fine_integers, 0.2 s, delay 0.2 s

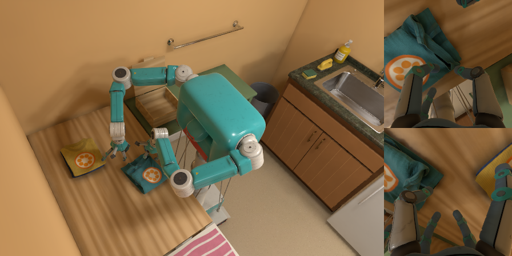R 445 -196 105, -3 -6 -100, 5 -100 6, 54, tips 0 -45 123, 95 0 109, 0 23 123, -30 0 123. L 305 -127 103, 9 -25 -96, 36 -89 27, 55, tips 0 25 124, 30 0 123, 0 -44 124, -97 0 107. Base. Camera 741 643 1374, -44 -49 -76, -83 54 14
44497,-19617,10487,30828,767,-548,5433,0,-4463,12332,9482,0,10880,0,2310,12310,-2967,0,12339,30516,-12692,10335,28220,5436,586,5513,0,2484,12351,2958,0,12337,0,-4369,12352,-9704,0,10731,0,0,0

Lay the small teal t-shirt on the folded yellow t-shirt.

44246,-19781,10574,30971,764,-423,5448,0,-4478,12332,9652,0,10719,0,2321,12306,-2960,0,12356,30437,-9615,10302,28078,8401,453,5493,0,2501,12355,2938,0,12334,0,-4288,12335,-9726,0,10684,3,2,-6
